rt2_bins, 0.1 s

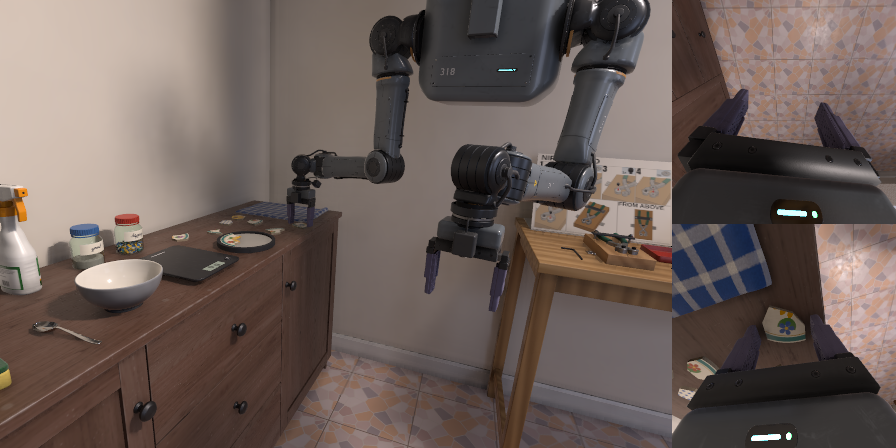R -7 -572 820, 0 0 -100, -8 100 0, 71. L 454 96 909, 0 0 -100, 0 100 0, 94. Base. Camera 1053 193 1171, -84 -48 -26, -51 86 5

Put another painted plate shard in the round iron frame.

0 128 128 127 128 128 128 63 128 128 128 128 128 128 0 128 128 128
